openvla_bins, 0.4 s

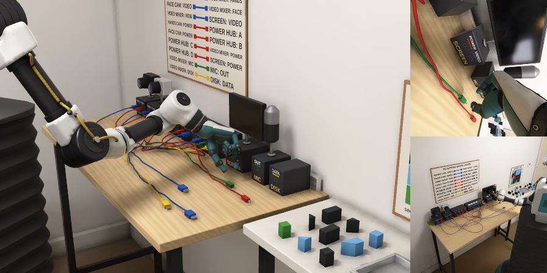R 68 83 1499, 32 93 -20, 86 -19 48, 12, tips 16 28 124, 15 66 125, 7 43 74, -10 40 66, -21 39 60. Base. Camera 600, -3 -95 -31

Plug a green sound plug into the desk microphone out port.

125 158 133 125 128 129 32 128 128 128 128 128 128 128 128 128 128 128 128 128 128 128 128 128 128
